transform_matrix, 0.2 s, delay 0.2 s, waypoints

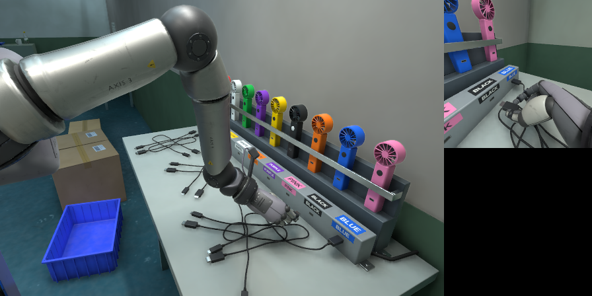R 563 -208 853, 73 5 -68, 7 -100 0, 5, tips 14 28 104, 13 54 105, 5 38 53, -8 36 47. Base. Camera 170 -573 1269, 45 78 -43, 87 -49 1
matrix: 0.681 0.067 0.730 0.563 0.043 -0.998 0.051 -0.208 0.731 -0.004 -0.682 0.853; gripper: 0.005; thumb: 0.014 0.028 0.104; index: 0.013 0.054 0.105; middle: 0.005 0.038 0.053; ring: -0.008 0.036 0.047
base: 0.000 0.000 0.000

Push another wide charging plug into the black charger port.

matrix: 0.682 -0.049 0.730 0.588 -0.036 -0.999 -0.033 -0.214 0.730 -0.004 -0.683 0.842; gripper: 0.000; thumb: 0.014 0.036 0.102; index: 0.014 0.047 0.103; ring: -0.008 0.035 0.047
base: -0.001 0.000 0.000
